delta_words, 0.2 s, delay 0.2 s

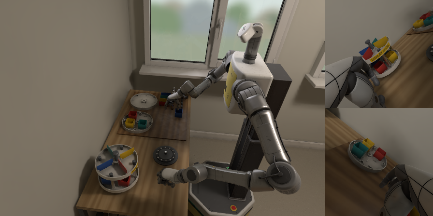R 97 1025 1381, 0 100 0, -99 0 12, 53, tips 11 3 134, 16 98 135, 7 47 80, -11 43 71. L 36 978 670, -20 98 8, 90 21 -38, 12, tips 16 -31 122, 18 -72 124, 7 -47 80, -11 -43 71. Base. Camera 1129, 1 59 80, 100 -2 0

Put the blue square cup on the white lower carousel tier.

R right 59 down 12 away 32 tipaway 0 open 1t500500500i500500500m500500500r500500500 L right 0 tipaway 0 close 1t500501500i500500500m500499500r500500500 B500500500
